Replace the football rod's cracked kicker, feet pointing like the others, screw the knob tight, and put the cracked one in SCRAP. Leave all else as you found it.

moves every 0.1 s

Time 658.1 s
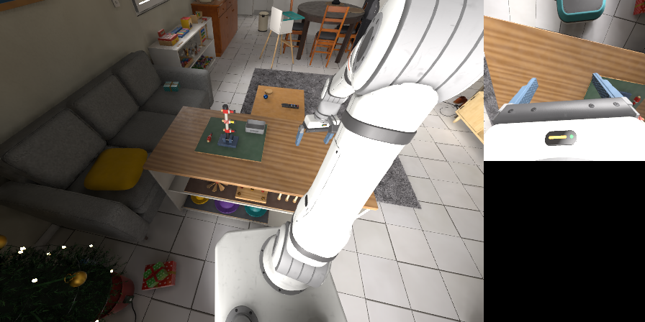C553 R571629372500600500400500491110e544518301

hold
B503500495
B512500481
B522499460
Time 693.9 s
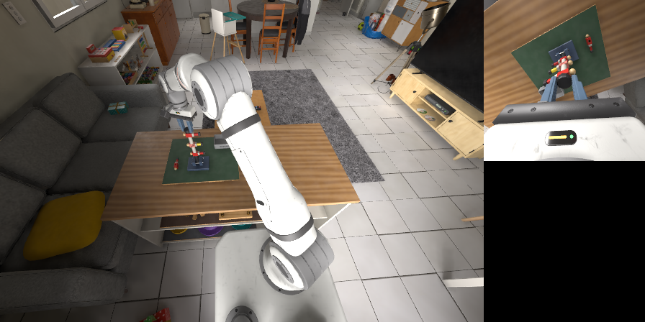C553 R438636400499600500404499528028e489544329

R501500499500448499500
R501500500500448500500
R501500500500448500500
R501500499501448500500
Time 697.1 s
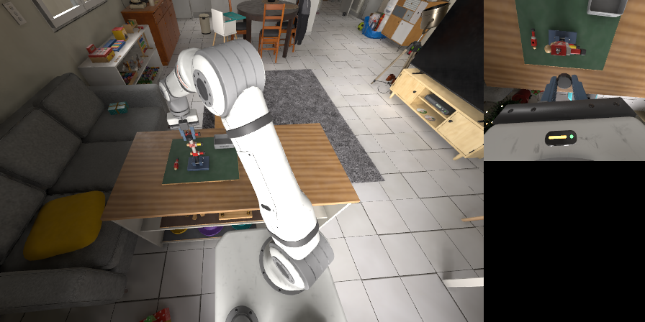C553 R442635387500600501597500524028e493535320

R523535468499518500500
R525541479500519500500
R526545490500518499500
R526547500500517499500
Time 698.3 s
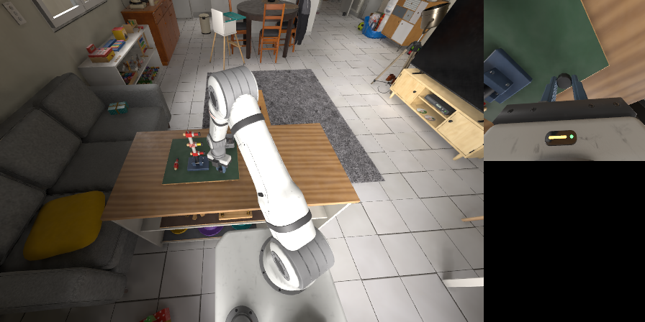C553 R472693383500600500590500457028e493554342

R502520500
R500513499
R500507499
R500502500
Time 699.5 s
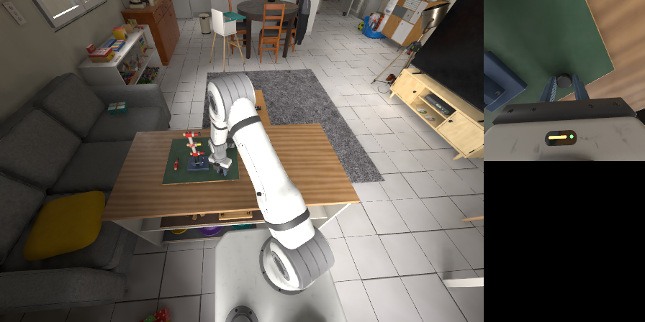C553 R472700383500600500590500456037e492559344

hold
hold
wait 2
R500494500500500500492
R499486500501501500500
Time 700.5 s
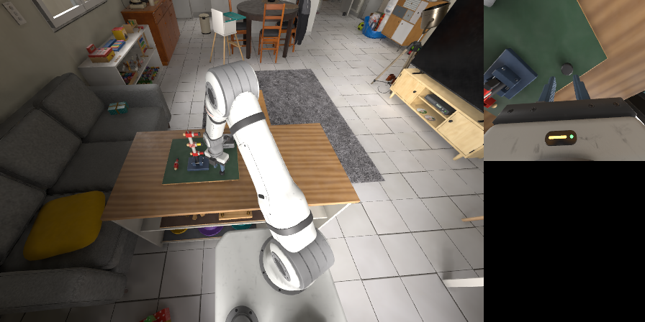C553 R468685382502600504586500449034e492548336

R470459489506517495500
R470459489506517494500
R470459490506517494500
R469459490506518494500
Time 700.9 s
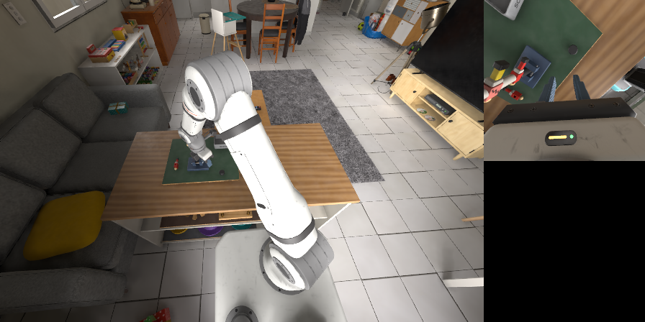C553 R457669378511599511573500432034e487540323

R469459494506519493500
R469459501506519492500
R469462509505519492500
R469464516504520492500
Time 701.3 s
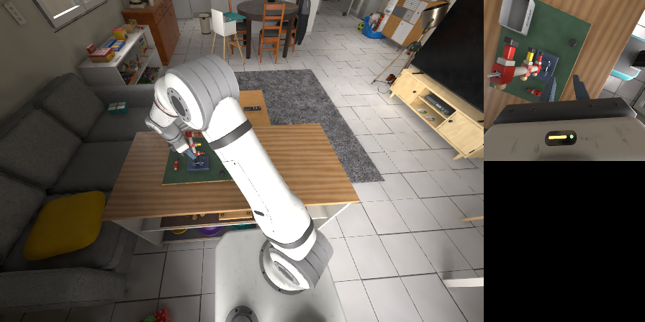C553 R444651377525596515551500414034e481540317

R470467524503519491500
R471471530503518491500
R474476532502517492500
R478479531502515493500
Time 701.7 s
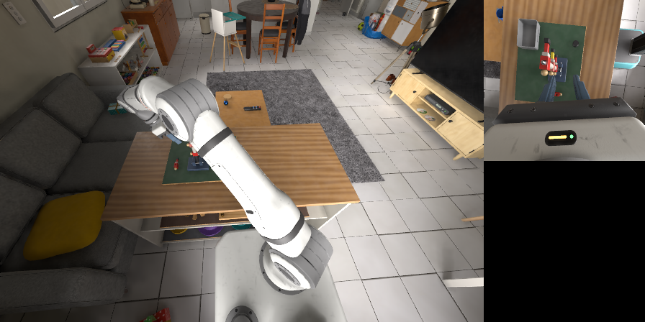C553 R430635390542590509522500402034e471555324

R484484526501512494500
R489490521501509495500
R498498514500506497500
R505504507500503498500
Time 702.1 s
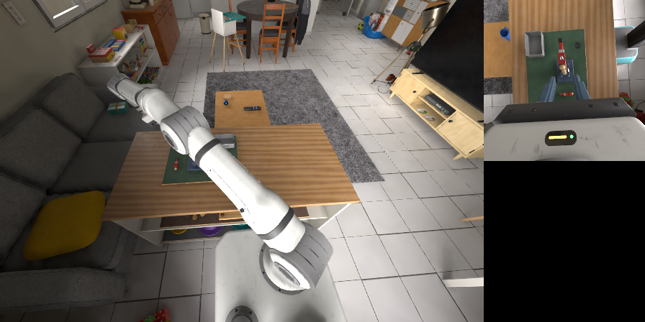C553 R425630398549587504507500400034e464575332

R506505503
hold
hold
hold
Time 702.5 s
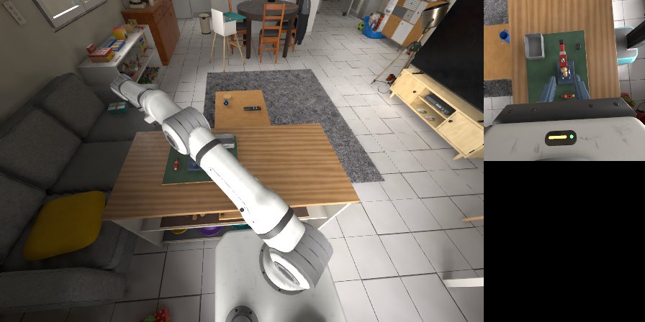C553 R426632399550586504507500400034e464575333

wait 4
R500500500
hold
hold
R504503500
R508507501
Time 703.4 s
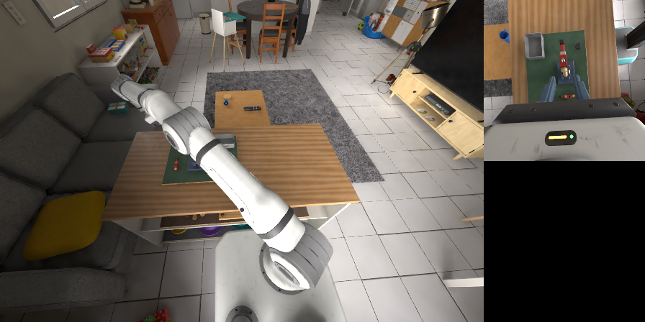C553 R427632399550586504507500400034e464574333

R515512501
R521517501
R521517501
R517515501
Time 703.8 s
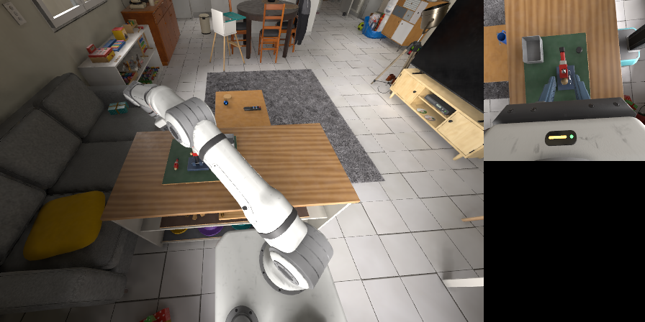C553 R433638400550586504507500400034e468568333

R512510501
R508506501500500500474
R504503500
hold
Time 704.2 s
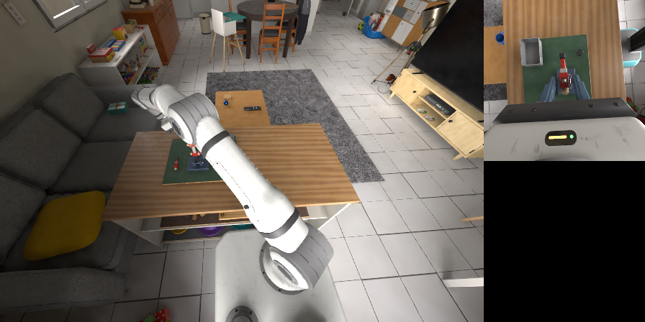C553 R438642400550586503507500400034e470566333

R500500500
hold
hold
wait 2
R500494500
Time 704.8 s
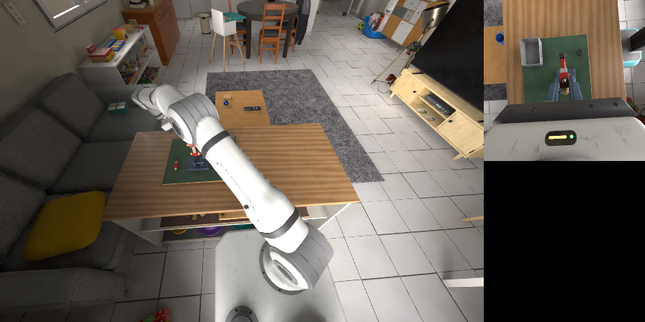C553 R438642400550586504507500400016e470566333

R500487500
R500476500500500499500
R500469499
R499474495
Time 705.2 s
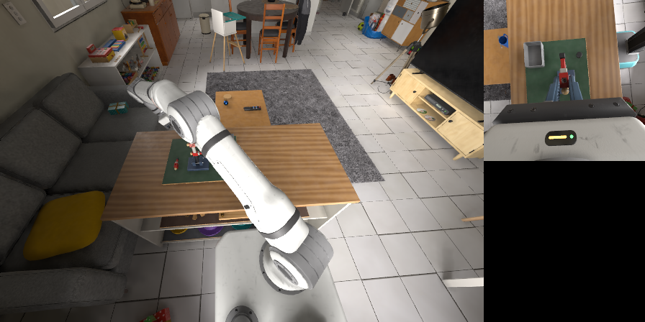C553 R438633400551586503507500400016e471563332

R499485489
R497502480500499500500
R495516473500498500500
R492528469500498500500
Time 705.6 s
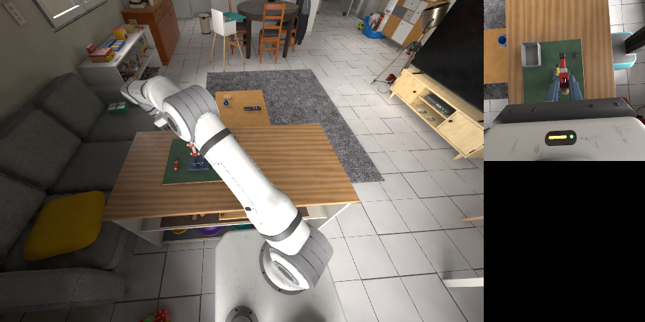C553 R437633392551586504508500400016e471558327

R489536469500498500500
R486542473500498500500
R485545479500497500500
R483547486
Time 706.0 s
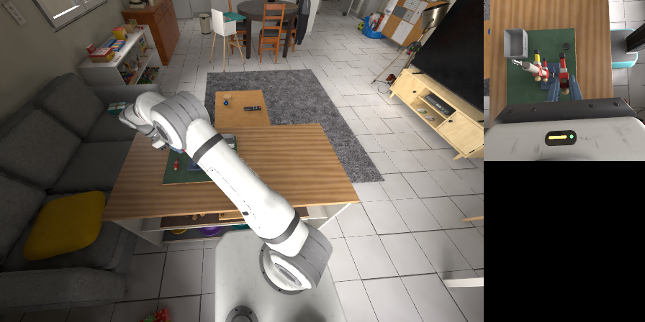C553 R431650381551586507512500401016e465560323

R483548491500498501500
R482549493499497501500
R482548494500497500500
R482548494500498500500
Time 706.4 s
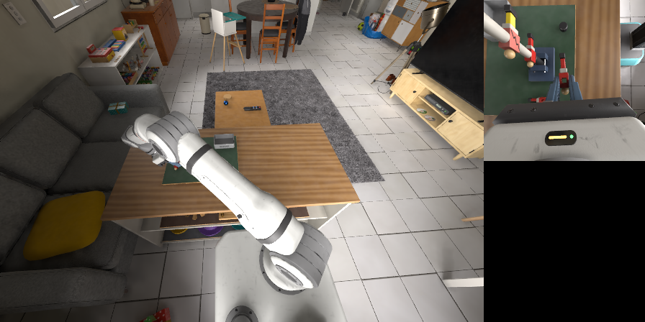C553 R423671378551586508516500401016e457574324

R483548494500498501500
R487546496500498501500
R491543497
R495533498
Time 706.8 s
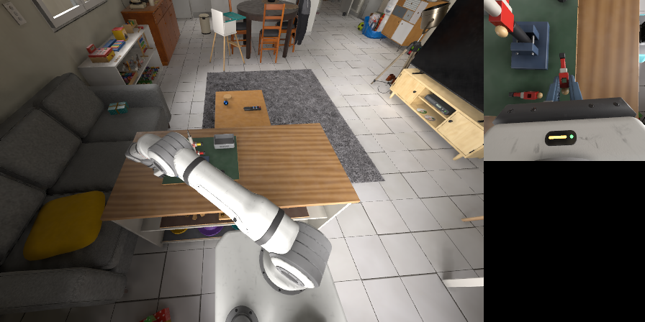C553 R418689376550586509518500402016e451591325

R498522500
R500514500
R501510500
R500505500
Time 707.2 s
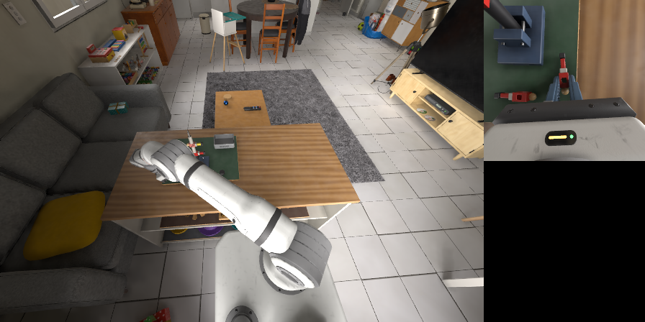C553 R417699376550586509518500402016e450597326

hold
hold
R500500500500500500518
R500499500
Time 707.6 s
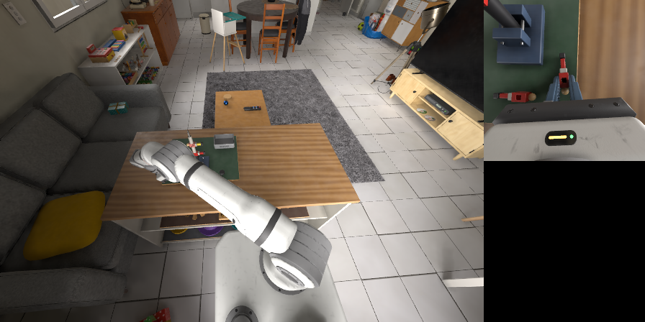C553 R417699376550586509518500402016e450597326

hold
hold
hold
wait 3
R500494500
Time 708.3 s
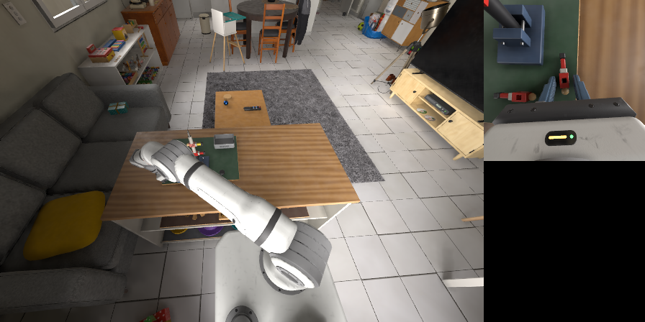C553 R417699376550586509518500402034e450597326

R500485500
R501471501
R501460503
R502453510500501500500
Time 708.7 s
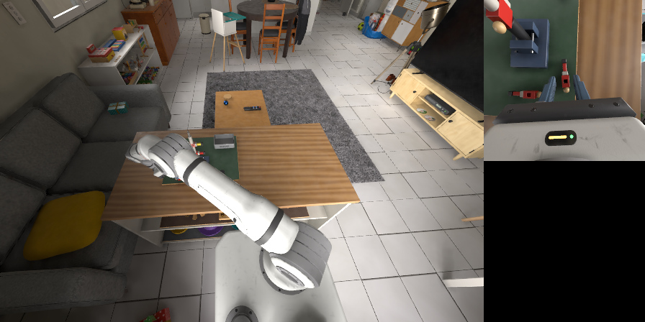C553 R417690376550586509518500402034e452589325

R504450515500503500500
R505449519500503500500
R506450521500503500500
R506451522500503500500
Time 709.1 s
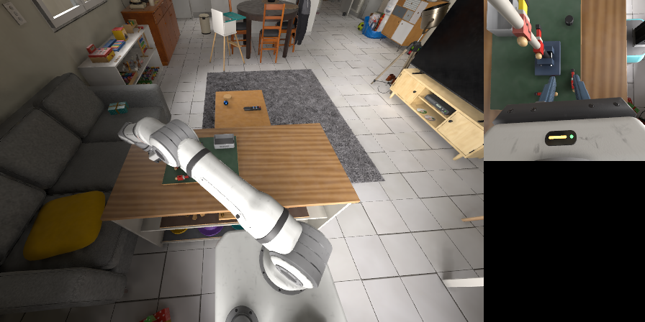C553 R419666384550586507514500401034e457579327

R506451523500504500500
R506452524500504500500
R506456524500503500500
R507465521500502500500
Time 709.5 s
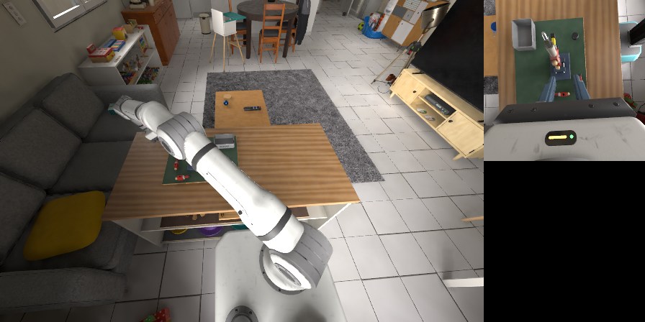C553 R422646394550587504509500400034e461577331

R508476516500502500500
R509489510
R509500505
R507503502
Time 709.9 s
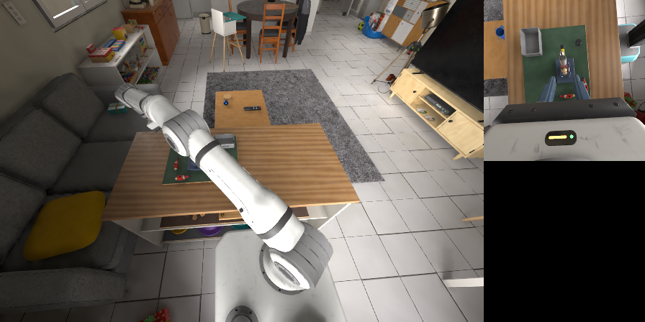C553 R425640399550587503507500400034e463577333

hold
hold
hold
R503503500
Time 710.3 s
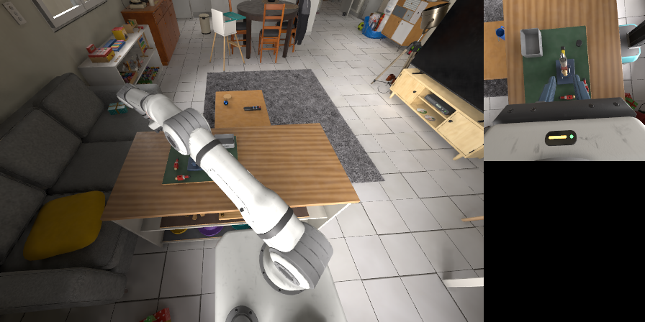C553 R426640399550587503507500400034e464576333

R508507500
R515512501
R520516502
R520517501
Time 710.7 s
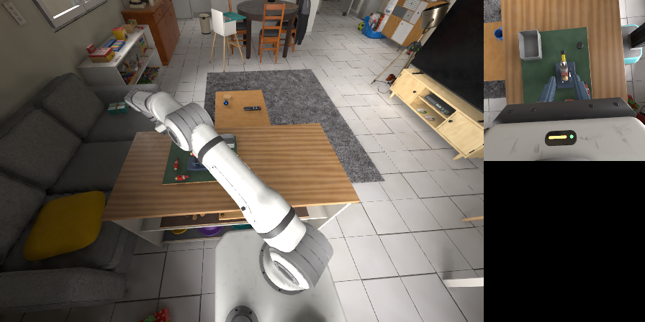C553 R432645400550587504507500400034e466572334

R516514501
R512510501
R508506501500500500474
R504503500
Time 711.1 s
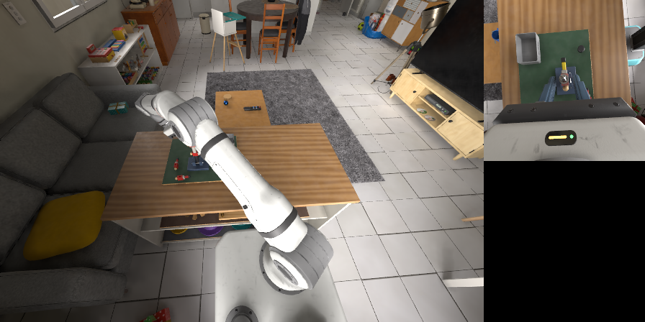C553 R437650400550587503507500400034e469569334

hold
R500500500
R500500500
hold
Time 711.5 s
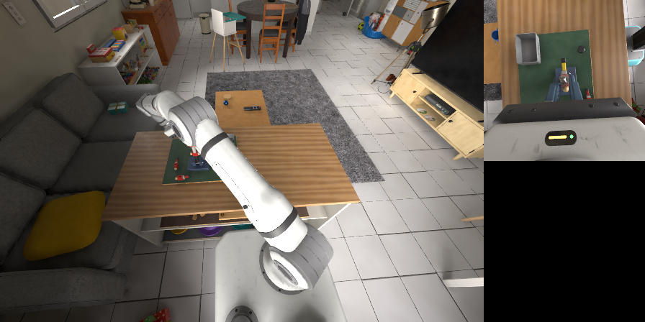C553 R438650400550587503507500400016e469569334

hold
hold
hold
R500494500
R500485500
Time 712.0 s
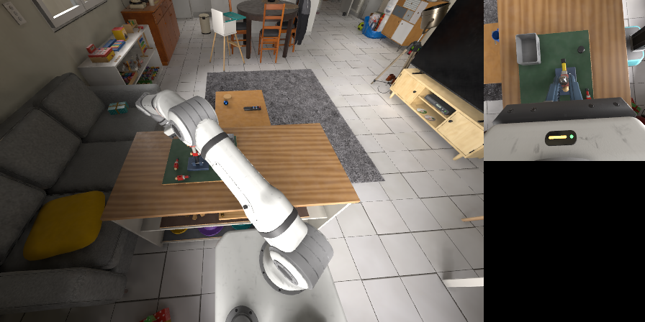C553 R438650400550587503507500400016e469568334

R500470500
R500459499
R500453499
R500456498
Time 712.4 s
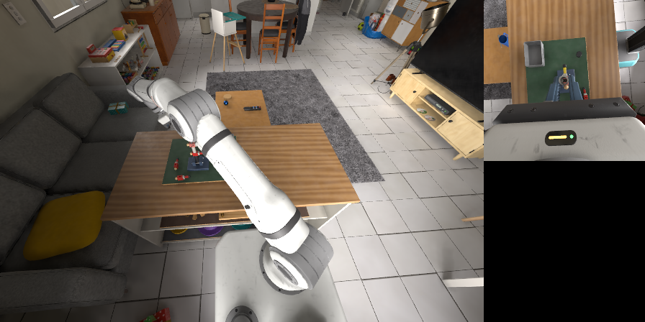C553 R438631400549587504507500400016e471563332

R501470492
R502487484
R503506473500498499500
R504521466
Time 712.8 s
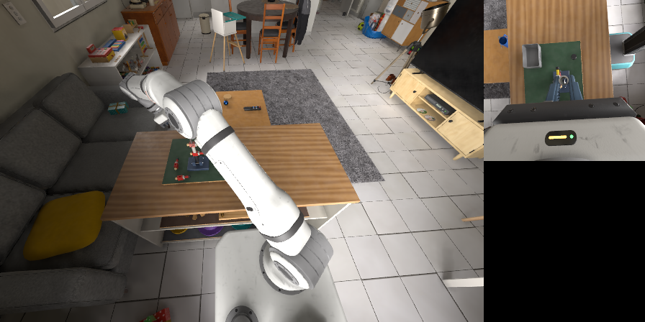C553 R439629391550586505509500400016e473555327

R504536467500498500500
R503546474500497501500
R502552482499497500500
R501553488499497500500
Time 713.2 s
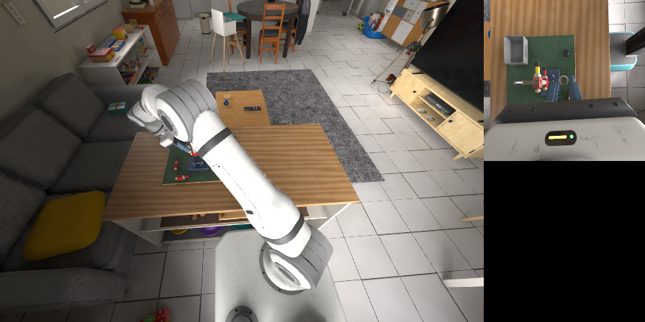C553 R440649381550586506513500401016e471553323

R501555493500498500500
R501555495500498501500
R501555494500497501500
R500554494
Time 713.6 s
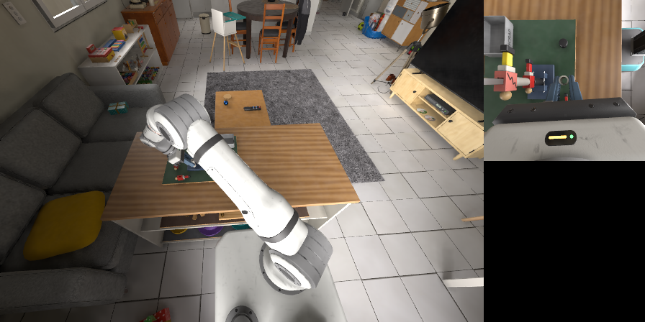C553 R440670379549587508516500401016e466562326

R500553495501498500500
R501549497500498500500
R501538498
R500526499
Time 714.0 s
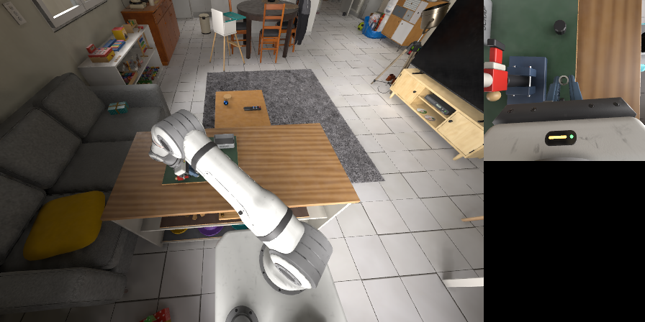C553 R440691377550586509518499402016e461574329

R500517500
R500511500
R500505500
R500501500
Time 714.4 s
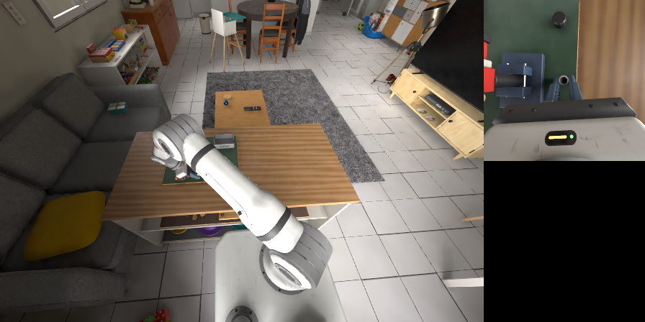C553 R440696377549587509518500402016e460578330

hold
hold
R500499500500500500518
hold
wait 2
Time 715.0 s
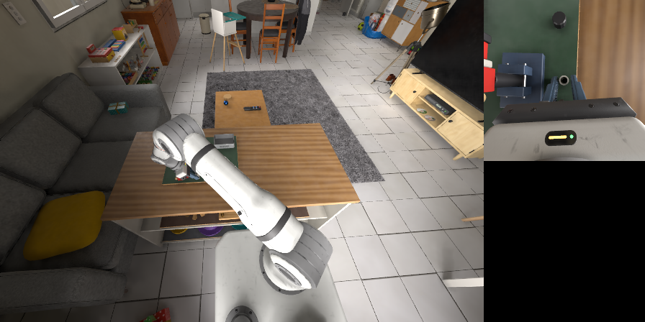C553 R440696377549587509518500402029e460578330

hold
hold
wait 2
R500494500
R500486500
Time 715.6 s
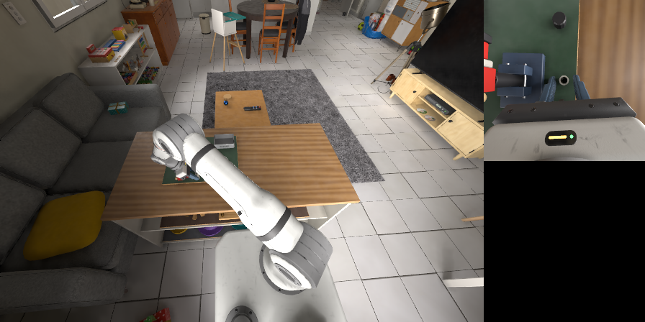C553 R440695377549587509518500402034e460577330

R500474500
R498465501
R489459505500501500500
R480458509500502500500
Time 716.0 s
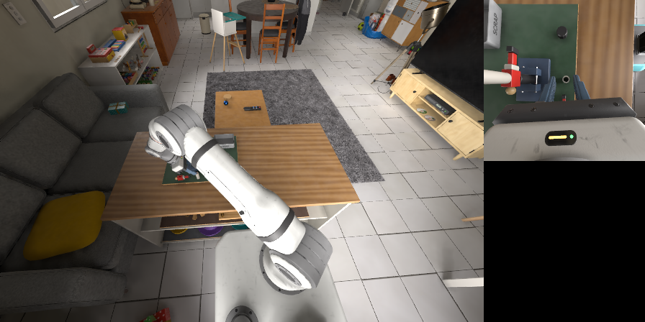C553 R438681378549587509518500402034e462569328

R472459513500503500500
R470461516500504500500
R473462519500504500500
R477461522500504500500
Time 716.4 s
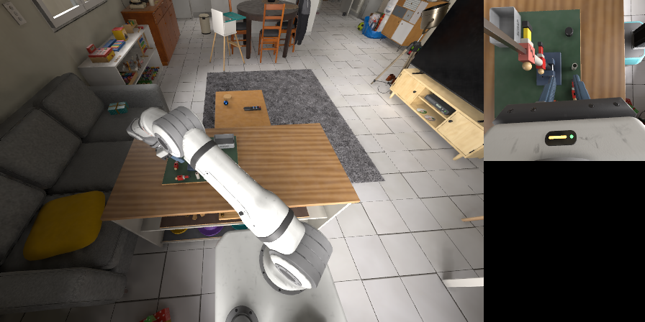C553 R426664385549587506513500401034e461572328

R485462525500504499500
R493466528500503499500
R500476525500502500500
R506486519500502500500
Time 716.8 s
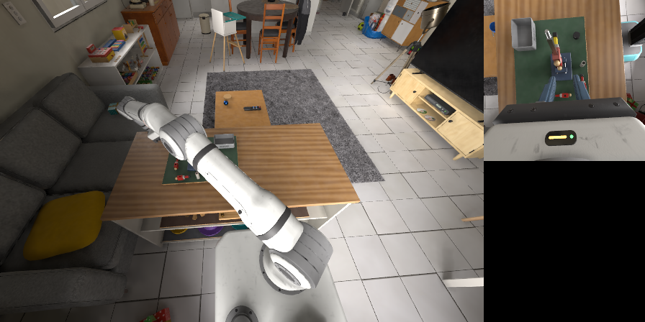C553 R422649396550587504508500400034e461580332

R510496511
R510503506
R506503502
hold
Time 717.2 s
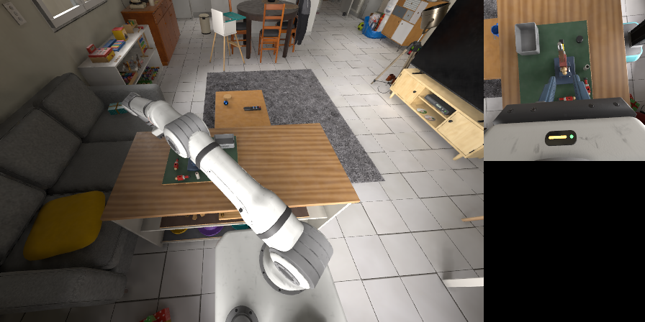C553 R426649399550587503507500400034e462580334

hold
R504504500
R509508500
R515513501
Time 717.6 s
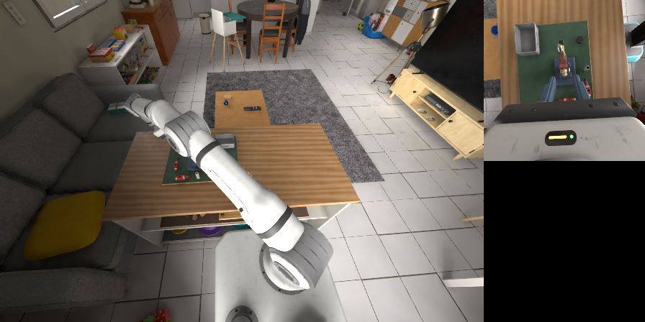C553 R427650399550586503507500400034e463579334

R520517502
R520517502
R517514501
R512509501
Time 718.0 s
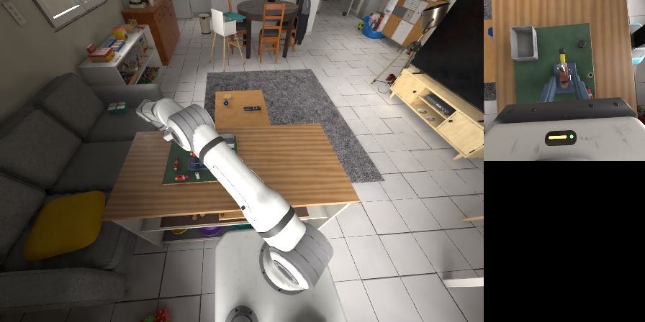C553 R436658400550587503507500400034e467574335

R508506500500500500474
R504504500
R502502500
hold
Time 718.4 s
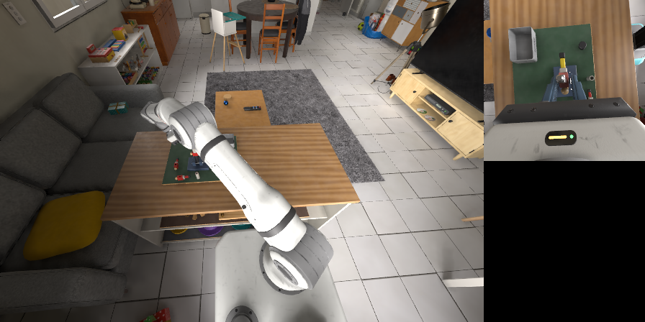C553 R438660400550587503507500400025e468573336

hold
hold
hold
hold
R500493499
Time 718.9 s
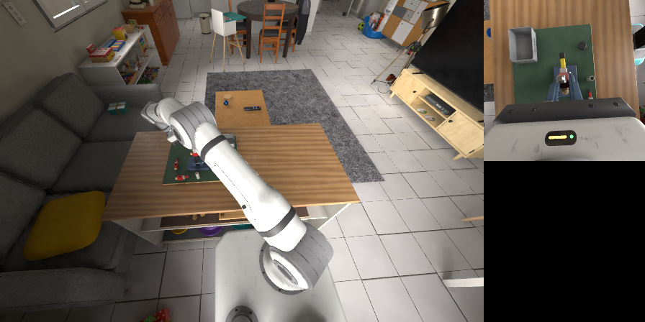C553 R438660400550587503507500400016e468573336

R499484499
R499470500
R500458500
R500450500501500501500
